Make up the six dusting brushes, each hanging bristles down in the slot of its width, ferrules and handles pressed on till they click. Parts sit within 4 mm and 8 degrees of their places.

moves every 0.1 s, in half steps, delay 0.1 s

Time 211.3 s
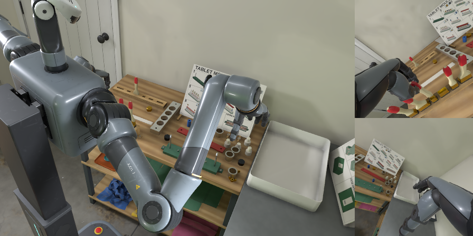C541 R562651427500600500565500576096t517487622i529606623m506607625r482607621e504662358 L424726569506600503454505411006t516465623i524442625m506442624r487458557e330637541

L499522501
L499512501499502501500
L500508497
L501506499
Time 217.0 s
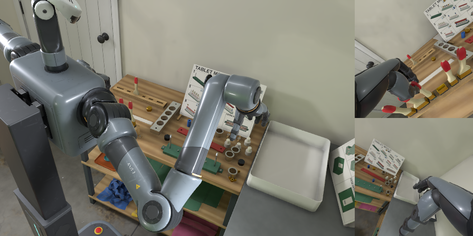C541 R562651427500600500565500576096t517487622i529606623m506607625r482607621e504662358 L424732569504600502453503412006t516465623i524442625m506443624r486457557e330643541

L503510500
L501510499
L500510500
L499512501
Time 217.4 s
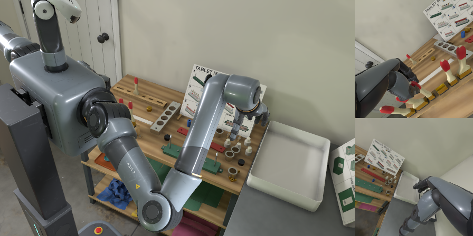C541 R562651427500600500565500576096t517487622i529606623m506607625r482607621e504662358 L424734570504600502453503412006t516465623i524442625m506443624r486457557e330645541

L500512500
L500508500501500499500
hold
hold
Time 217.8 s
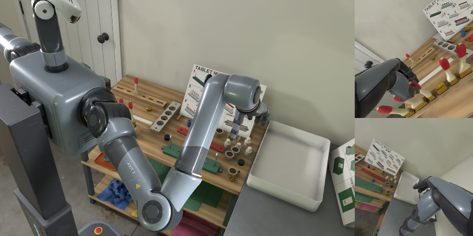C541 R562651427500600500565500576096t517487622i529606623m506607625r482607621e504662358 L424736570504600503453504412006t516465623i524442625m506443624r486457557e330647541

hold
Lt504469486i499517493m500515493
Lt501489497i500506498m500505498
Lt500501500i500499500m500499500
Lt500501500
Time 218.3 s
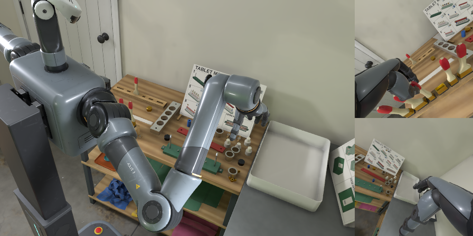C541 R562651427500600500565500576096t517487622i529606623m506607625r482607621e504662358 L424736570504600503453504412008t516466624i524442625m506442624r486457557e330647541

Lt500501500i500498500m500498500
Lt500501500i500498500m500498500
Lt500505500i501494500m500494500r500501501
Lt501511499i501489499m500489500r500501505
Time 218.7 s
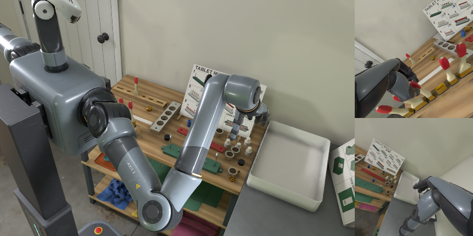C541 R562651427500600500565500576096t517487622i529606623m506607625r482607621e504662358 L424736570504600502453504412012t516468624i525440625m506440624r486457557e330648541

Lt501511499i501488499m500488500r500503507
Lt501507500i501492500m500492500r500502507
Lm500497500r500501505
hold
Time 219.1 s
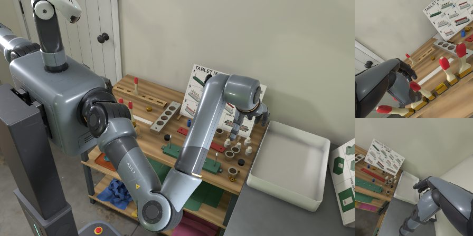C541 R562651427500600500565500576096t517487622i529606623m506607625r482607621e504662358 L424736570504600503453504412036t517480623i526427625m506427624r487460564e330648541

hold
L500498500r500500501
L500492500
L500470500
L502448504
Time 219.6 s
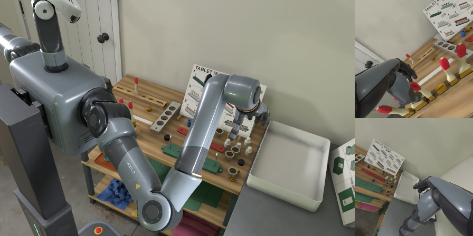C541 R562651427500600500565500576096t517487622i529606623m506607625r482607621e504662358 L424735570504600503453504412036t517480624i526427625m506427624r487460566e330647541

L513438528
L527440557500498500500
L539472587499498501500
L550510608e537576534
